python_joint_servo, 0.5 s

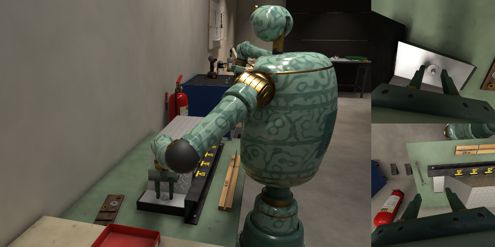R joints 79 84 -57 117 133 -112 41, 402 -393 361, 21 13 -97, -50 87 1, 60. L joints 27 65 -52 116 84 -92 8, 337 331 55, 0 -1 -100, 90 43 0, 40. Torso joints 379. Base. Camera -286 1103 667, 53 -79 -31, -83 -56 0
right.servo_j([1.386, 1.463, -0.994, 2.046, 2.314, -1.955, 0.709])
right.gripper.move(0.060)
left.servo_j([0.464, 1.130, -0.905, 2.023, 1.458, -1.602, 0.140])
left.gripper.move(0.040)
torso.move(0.379)
base.move(0.000, 0.000, 0.000)

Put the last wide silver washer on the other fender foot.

right.servo_j([1.387, 1.460, -0.994, 2.044, 2.313, -1.957, 0.710])
left.servo_j([0.568, 1.162, -0.870, 2.008, 1.613, -1.699, 0.185])
